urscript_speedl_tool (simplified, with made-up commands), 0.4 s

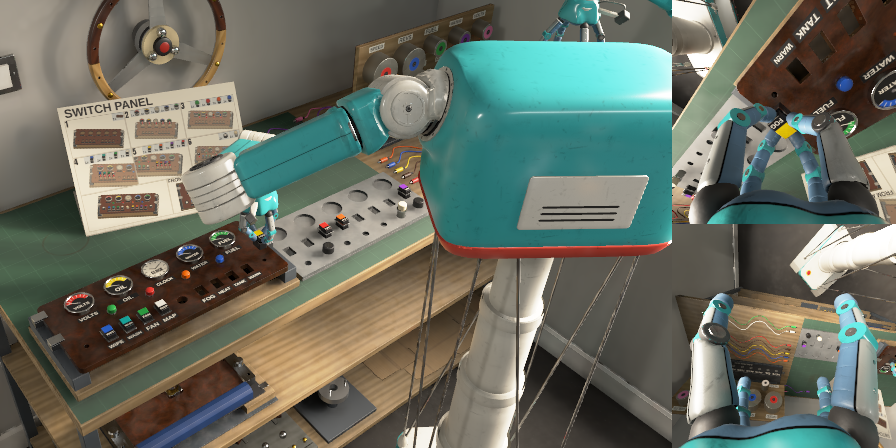R 536 639 1439, 0 100 0, -100 0 -9, 126, tips 0 -73 123, 72 0 123, 0 72 123, -72 0 123. L -108 984 1206, 1 100 0, -76 1 -65, 12, tips 0 13 123, 21 0 123, 0 -13 123, -16 0 123. Base. Camera 1111, 4 62 79, 100 -6 0

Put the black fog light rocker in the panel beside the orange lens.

right: speedl(in_tool([0.001, 0.000, 0.000, 0.00, 0.00, 0.00]), a=5)
right: rq_move(0)
right: set_thumb([0.000, 0.000, 0.000])
right: set_index([0.000, 0.000, 0.000])
right: set_middle([0.000, 0.000, 0.000])
right: set_ring([0.000, 0.000, 0.000])
left: speedl(in_tool([0.027, 0.224, 0.001, 0.00, -0.02, 0.02]), a=5)
left: rq_move(255)
left: set_thumb([0.000, 0.000, 0.000])
left: set_index([0.000, 0.000, 0.000])
left: set_middle([0.000, 0.000, 0.000])
left: set_ring([0.000, 0.000, 0.000])
set_base([0.000, 0.000, 0.000])
